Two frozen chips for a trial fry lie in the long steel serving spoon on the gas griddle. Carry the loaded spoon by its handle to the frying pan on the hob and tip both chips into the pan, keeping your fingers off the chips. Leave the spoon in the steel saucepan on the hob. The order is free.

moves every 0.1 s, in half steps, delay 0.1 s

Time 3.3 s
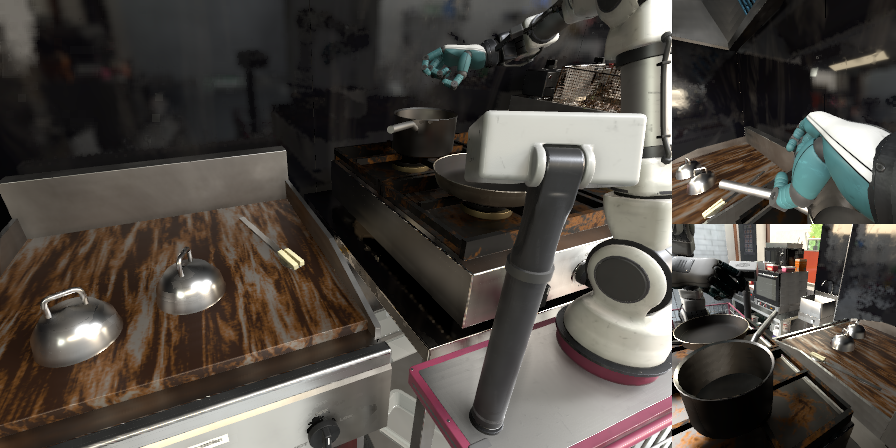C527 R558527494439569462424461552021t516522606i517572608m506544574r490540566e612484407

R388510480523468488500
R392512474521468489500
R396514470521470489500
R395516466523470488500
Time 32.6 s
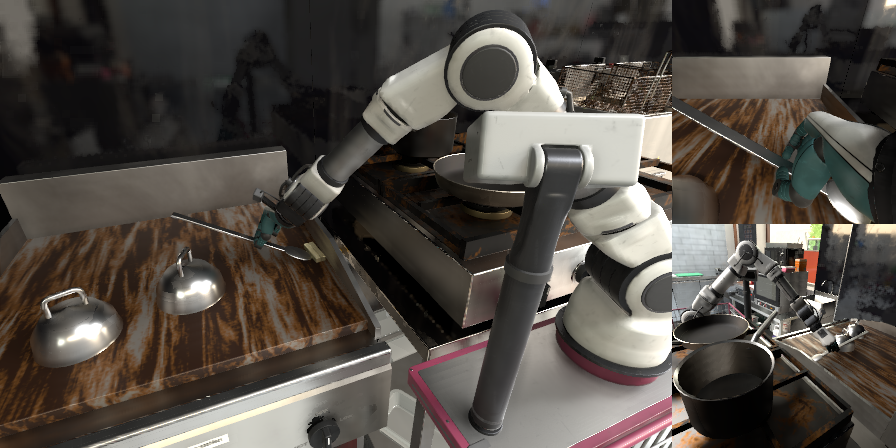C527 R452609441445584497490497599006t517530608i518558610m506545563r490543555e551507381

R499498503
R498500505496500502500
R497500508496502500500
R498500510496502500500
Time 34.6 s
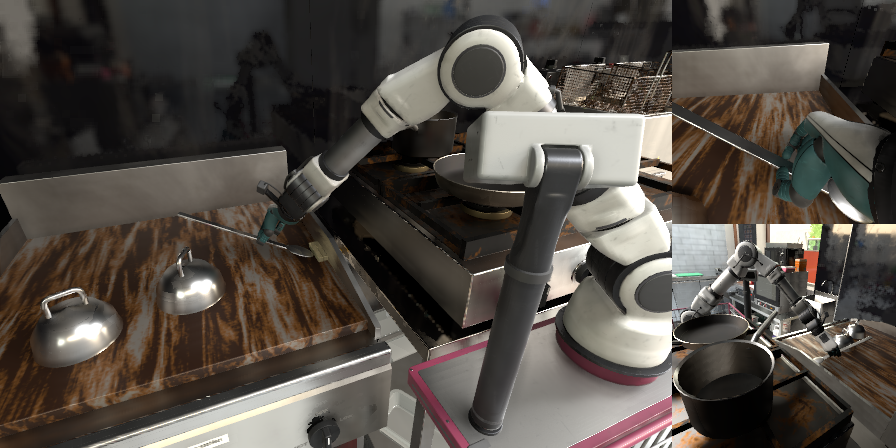C527 R453611447444582491493506600006t517530608i518558610m506545563r490543555e551508389

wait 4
R503496501
hold
R504496500t498509492i504481486
R506494498
R506490498
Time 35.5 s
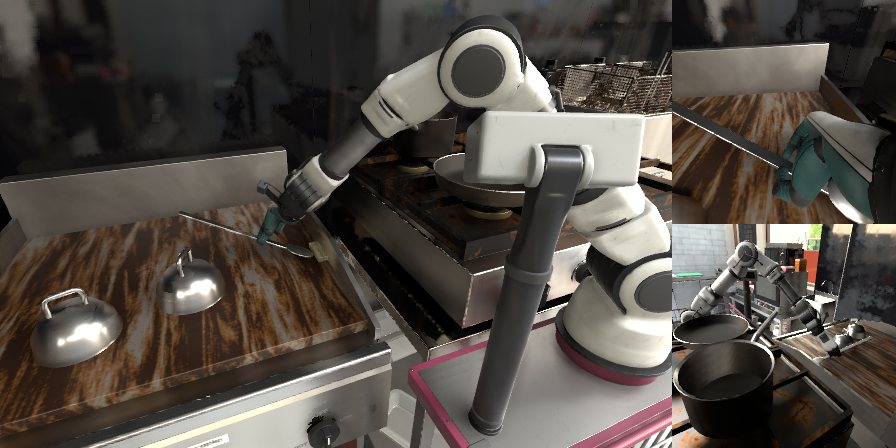C527 R453611447444582491493506600006t517530608i518558610m506545563r490543555e551508389

R506486500
R506482500
R508482499
R507482497
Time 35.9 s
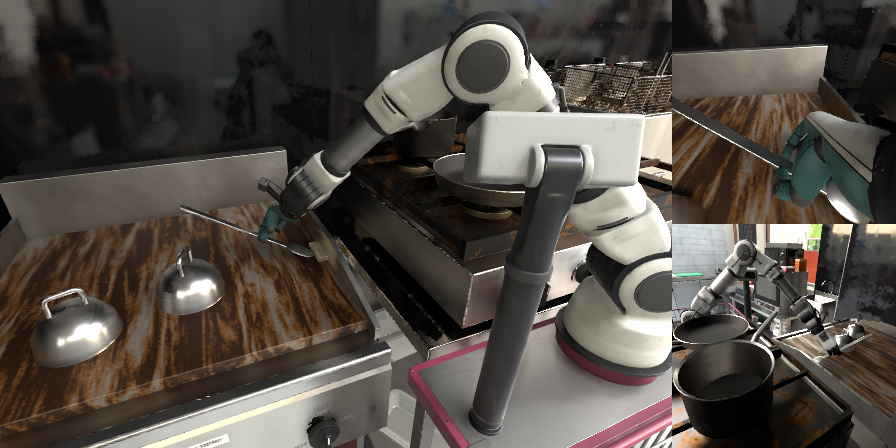C527 R454609447444582491493506600006t517530608i519558610m506545563r490543555e553507389

R506482498
R506484498
R506486500
R508488499
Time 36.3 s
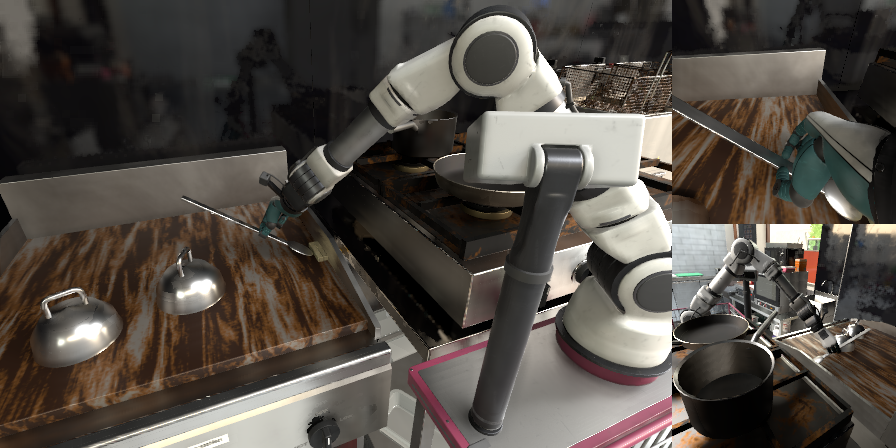C527 R455607447444582491493506600006t516530608i519558610m506545563r490543555e555505390

hold
hold
hold
hold
hold
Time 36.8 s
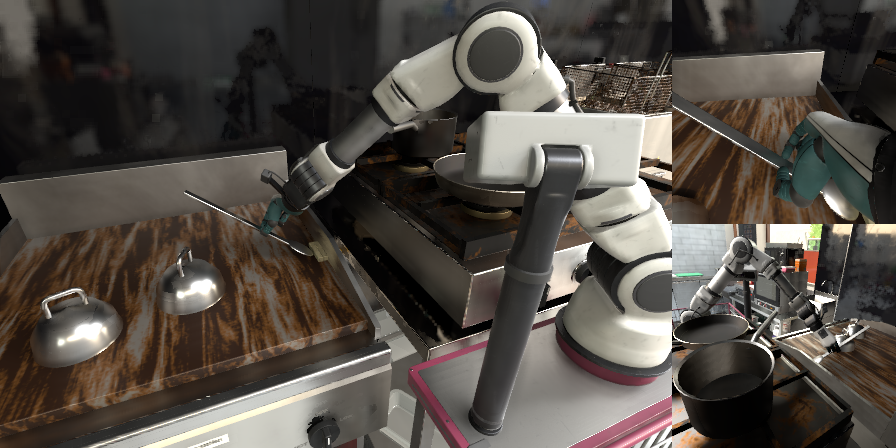C527 R455605447444582491493506600006t516530608i519558610m506545563r490543555e556504390

hold
R504496498
R506496500
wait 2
R504498500
R506498500
hold
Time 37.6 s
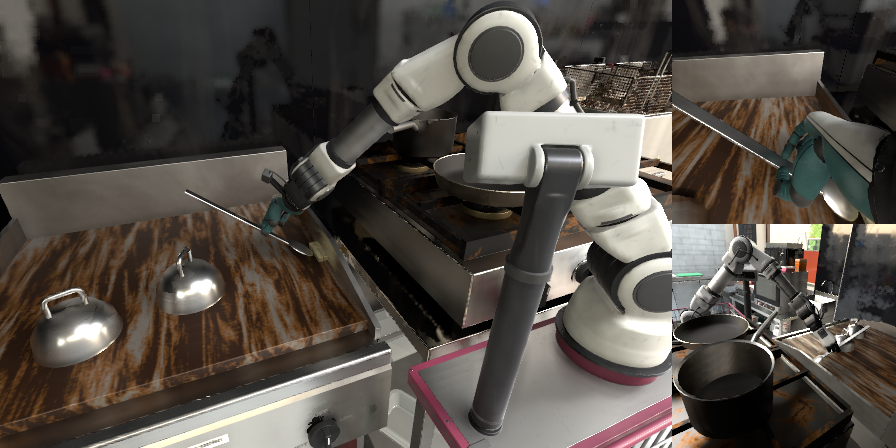C527 R456605447444582491493506600006t516530608i519558610m506545563r490543555e556504390

hold
R505498502
R507498501
hold
hold
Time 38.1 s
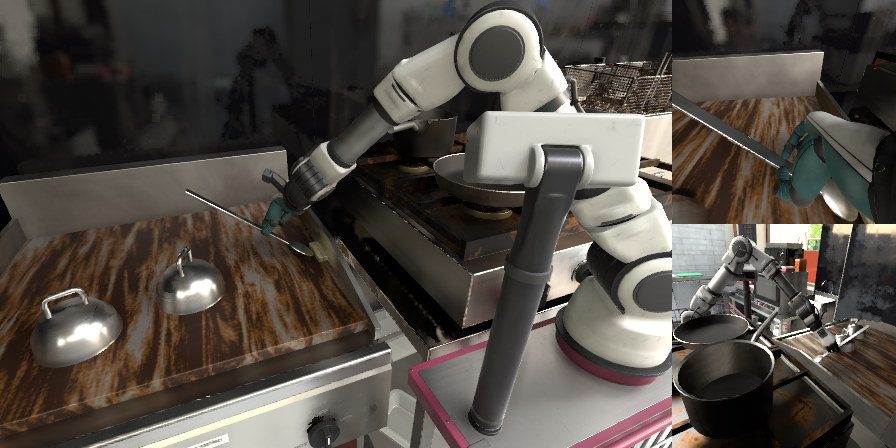C527 R456605447444582491493506600006t517530608i519558610m506545563r490543555e556504390

hold
R504500500
R503504501503500497500
R500508500505500491500
R497512499505500487500
R498516496506502484500
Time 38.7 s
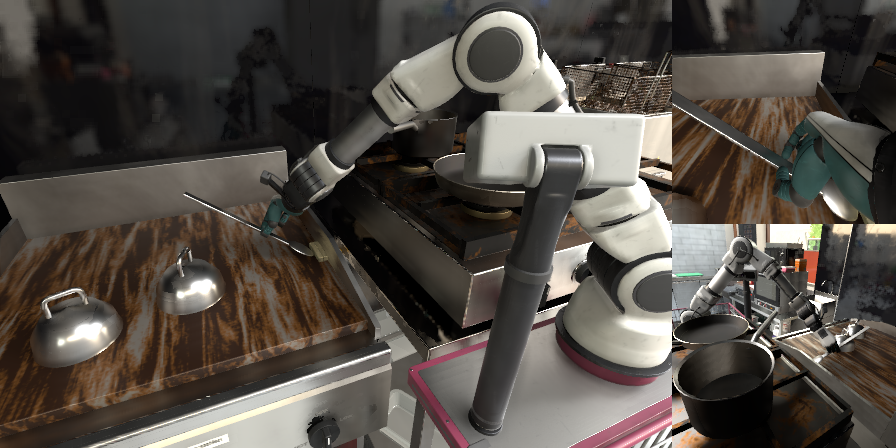C527 R456606447446584492493505600006t517530608i519558610m506545563r490543555e556504391

R499518498508502482500
R500520496508500482500
R501520497508500482500
R504520498508500482500
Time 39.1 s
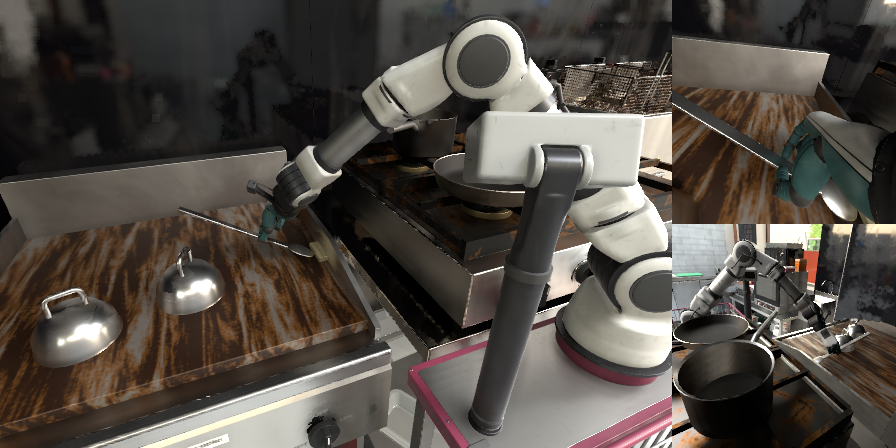C527 R454610446457590496493501600006t518530608i519558610m506545563r490543555e553507394

R503520501508500482500
R504520500508500482500
R504522498508500482500
R506520500508502482500
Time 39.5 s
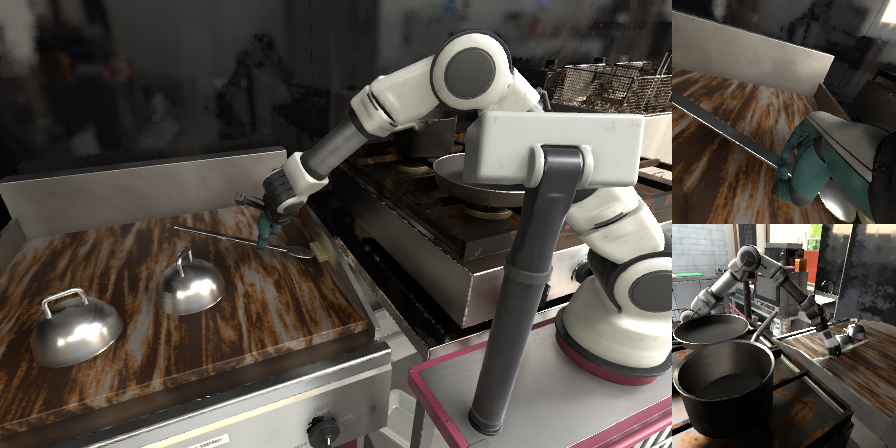C527 R454614446469595501493497600006t518530608i519558610m506545563r490543555e549512395

R509516501505502487500
R509510501505500491500
R507504501
R507500501501500497500
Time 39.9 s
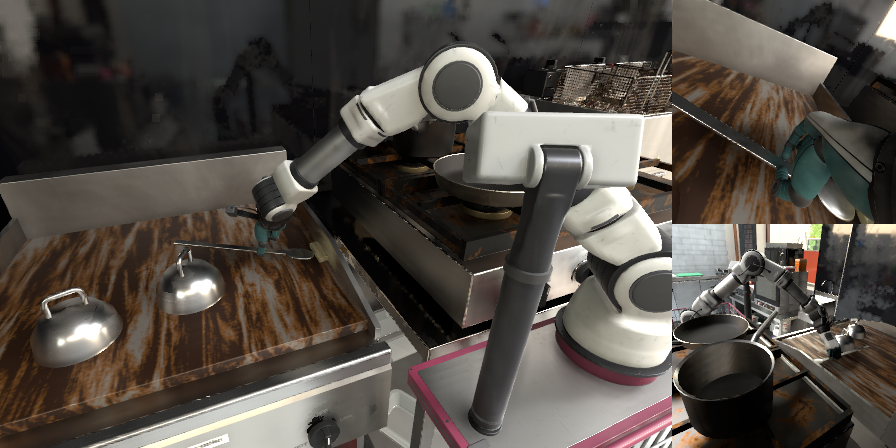C527 R454618446479598505493494600006t518530608i519558610m506545563r490543555e545515395

hold
hold
R500500500498500496500
R498504501497500493500
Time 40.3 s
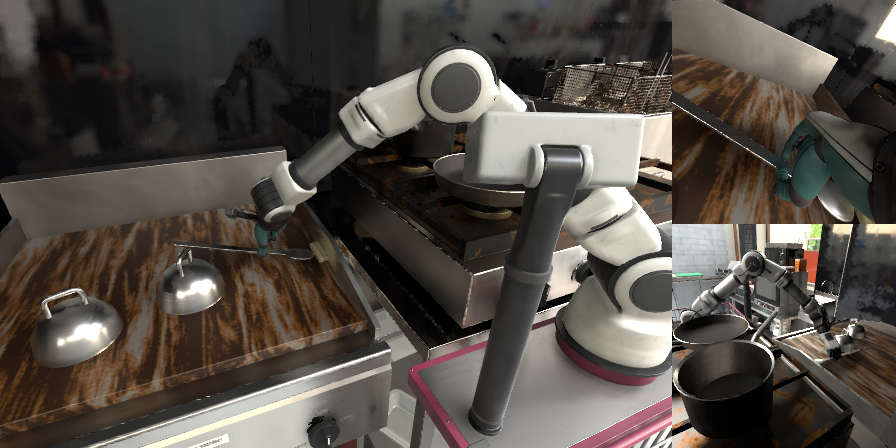C527 R454619446480598505493494600006t518530608i519558610m506545563r490543555e545516395

R497506499498500490500
R495504498498500490500
R495504498498500490500
R494504500496500491500
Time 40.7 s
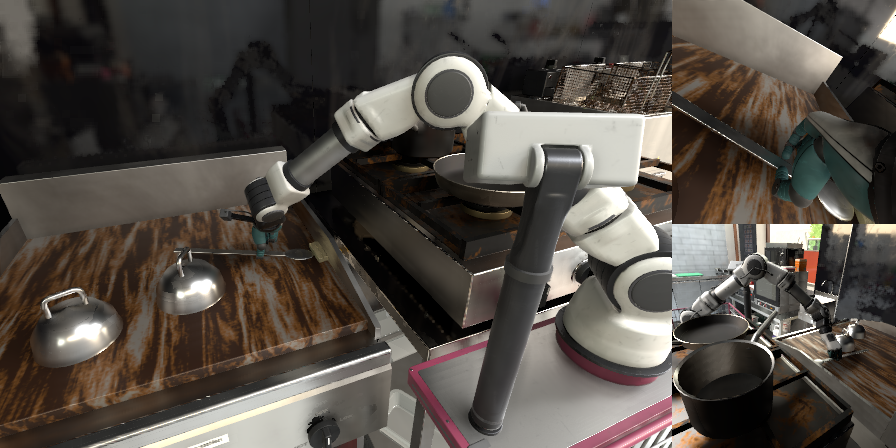C527 R453620446486599503492496600006t517530608i519558610m506545563r490543555e543519397

R493502499496500491500
R493504499498500490500
R495504498499500492500
R497504497498500494500
